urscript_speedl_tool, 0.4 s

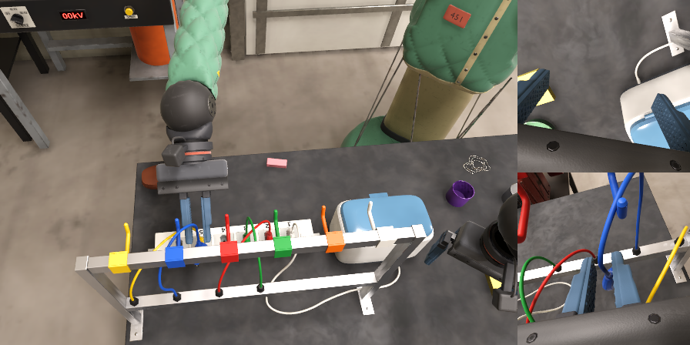R -85 607 269, 8 58 -81, -99 0 -10, 18. L 373 669 226, 0 100 0, -84 0 54, 110. Camera 836, 2 84 54, 100 -2 0

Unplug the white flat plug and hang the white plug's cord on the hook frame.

speedl(in_tool([-0.001, 0.000, -0.006, 0.00, 0.00, 0.00]), a=5) # right
rq_move(181) # right
speedl(in_tool([0.000, 0.000, 0.000, 0.00, 0.00, 0.00]), a=5) # left
rq_move(0) # left
